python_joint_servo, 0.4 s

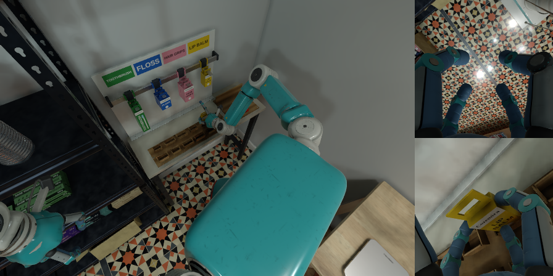R joints 75 51 -123 107 -1 -71 -41, 523 -324 74, 84 -19 -50, -49 12 -87, 124, tips 0 -98 105, 25 0 124, 0 39 123, -25 0 124. L joints 110 95 -64 114 -51 115 -37, 294 359 516, 1 0 -100, 0 -100 0, 48, tips 0 31 123, 30 0 124, 0 -30 124, -30 0 124. Torso joints 576. Base. Camera 61 186 976, 33 -39 -86, -75 -67 1
right.servo_j([1.314, 0.892, -2.153, 1.868, -0.025, -1.245, -0.709])
right.gripper.move(0.124)
right.move_thumb(0.000, -0.098, 0.105)
right.move_index(0.025, 0.000, 0.124)
right.move_middle(0.000, 0.039, 0.123)
right.move_ring(-0.025, 0.000, 0.124)
left.servo_j([1.920, 1.656, -1.121, 1.985, -0.889, 2.005, -0.642])
left.gripper.move(0.048)
left.move_thumb(0.000, 0.031, 0.123)
left.move_index(0.030, 0.000, 0.124)
left.move_middle(0.000, -0.030, 0.124)
left.move_ring(-0.030, 0.000, 0.124)
torso.move(0.576)
base.move(0.000, 0.000, 0.000)

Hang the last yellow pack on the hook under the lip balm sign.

right.servo_j([1.332, 0.908, -2.152, 1.891, -0.015, -1.247, -0.720])
right.move_thumb(0.000, -0.099, 0.105)
right.move_index(0.012, 0.000, 0.119)
right.move_ring(-0.010, 0.000, 0.119)
left.move_index(0.031, 0.000, 0.124)
left.move_middle(0.000, -0.031, 0.124)
left.move_ring(-0.031, 0.000, 0.124)
